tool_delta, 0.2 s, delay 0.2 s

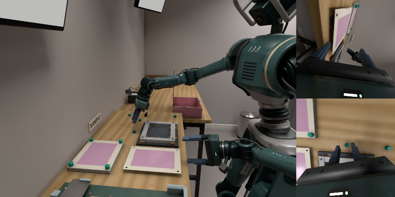R -75 404 966, -36 93 -5, -13 0 99, 33. L 157 415 679, -91 22 36, -23 -97 2, 90. Base. Camera 482, 0 28 96, 100 0 0

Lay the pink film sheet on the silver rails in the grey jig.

L504495522499500501500 B500500500
